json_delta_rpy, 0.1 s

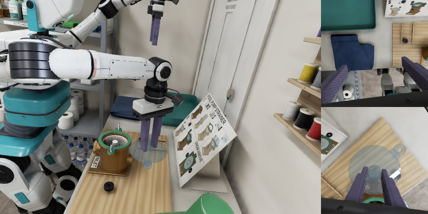R 522 -283 201, 1 0 -100, -77 -63 -1, 32. L 500 240 473, 0 0 -100, 9 -100 0, 128. Base. Camera 489 -868 602, 8 91 -40, 99 -3 14

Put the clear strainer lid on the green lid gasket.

{"right": {"position": {"x": -17.9, "y": 15.6, "z": 2.2}, "grip": 0.16}}
